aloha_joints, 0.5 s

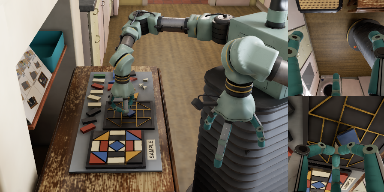R joints 85 58 -98 108 -125 95 67, 455 -317 794, 0 0 -100, -72 70 0, 10, tips 0 -12 133, 12 7 133, -11 6 133. L joints 113 49 -90 101 -119 131 -84, 466 275 1052, 0 0 -100, 0 -100 0, 142, tips 0 82 147, 71 -41 147, -71 -41 147. Torso joints 288. Base. Camera 1002 745 1600, -44 -73 -52, -86 51 1
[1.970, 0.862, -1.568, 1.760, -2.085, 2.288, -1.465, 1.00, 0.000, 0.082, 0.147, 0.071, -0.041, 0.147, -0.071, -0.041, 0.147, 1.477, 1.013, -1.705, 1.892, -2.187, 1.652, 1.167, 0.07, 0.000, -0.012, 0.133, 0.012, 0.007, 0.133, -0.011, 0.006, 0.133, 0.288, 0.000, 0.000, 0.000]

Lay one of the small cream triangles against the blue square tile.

[1.970, 0.862, -1.569, 1.760, -2.086, 2.288, -1.465, 1.00, 0.000, 0.082, 0.147, 0.071, -0.041, 0.147, -0.071, -0.041, 0.147, 1.441, 1.011, -1.703, 1.882, -2.199, 1.625, 1.205, 0.00, 0.000, -0.009, 0.131, 0.006, 0.004, 0.129, -0.006, 0.005, 0.129, 0.288, 0.000, 0.000, 0.000]
